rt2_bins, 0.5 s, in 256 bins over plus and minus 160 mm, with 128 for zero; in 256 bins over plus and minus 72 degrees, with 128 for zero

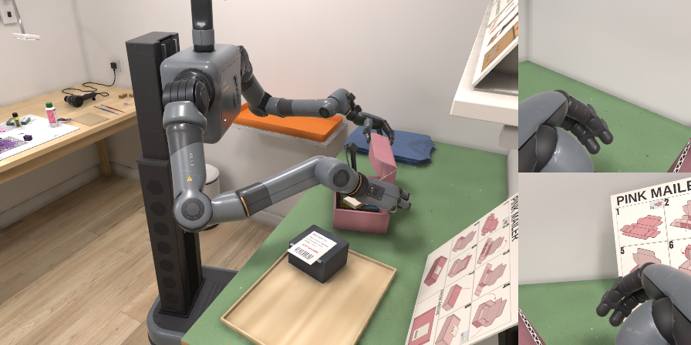R 623 -177 170, 28 71 -64, 93 -38 -1, 47, tips 16 15 123, 26 78 124, 6 78 125, -13 40 67. L 619 183 171, 31 -69 -65, -92 -40 -1, 46, tips 17 -15 124, 26 -78 125, 6 -78 125, -13 -40 66. Base. Camera 460 -1123 741, -18 86 -49, 98 21 1

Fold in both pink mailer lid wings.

0 137 142 128 129 128 144 130 128 128 128 128 128 128 128 128 128 128 128 128 138 114 128 128 128 112 131 128 128 128 128 128 128 128 128 128 128 128 128 128 128 128
